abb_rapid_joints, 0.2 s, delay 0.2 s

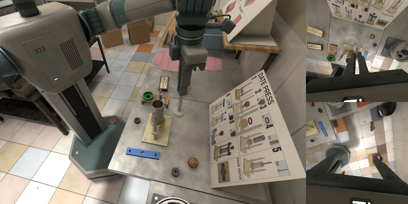R joints -13 132 30 105 -47 90 -149, 468 -392 1242, 0 0 -100, 0 -100 0, 128. L joints 108 27 -87 90 -75 101 -69, 626 125 1131, 1 0 -100, 73 -69 1, 11. Torso joints 680. Base. Camera 774 -206 1473, -42 51 -75, 80 61 -3
T_ROB_R: MoveAbsJ [-12.6,132.2,30.2,105.2,-47.3,89.8,-148.7], vmax, fine, tool0;
T_ROB_R: g_MoveTo 128.0;
T_ROB_L: MoveAbsJ [107.6,27.5,-86.6,89.5,-75.0,100.9,-69.5], vmax, fine, tool0;
T_ROB_L: g_MoveTo 10.7;
Set_torso [680.1];
Set_base [0.0,0.0,0.0];

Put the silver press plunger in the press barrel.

T_ROB_R: MoveAbsJ [-12.7,132.2,30.2,105.0,-47.3,89.7,-148.8], vmax, fine, tool0;
T_ROB_L: MoveAbsJ [113.6,29.9,-88.0,102.5,-67.0,98.7,-69.2], vmax, fine, tool0;
T_ROB_L: g_MoveTo 0.2;
Set_base [-0.2,0.0,0.0];
